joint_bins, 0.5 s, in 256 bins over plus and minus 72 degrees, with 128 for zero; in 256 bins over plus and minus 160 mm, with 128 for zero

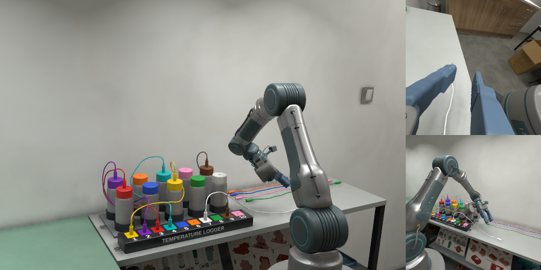R joints 22 29 102 -46 80 -50, 393 -340 145, -56 -54 -63, -73 67 8, 36. Torso joints 18. Base. Camera -544 979 691, 72 -66 -22, -67 -74 3

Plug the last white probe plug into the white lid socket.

132 147 140 82 116 155 101 128 128 128 128
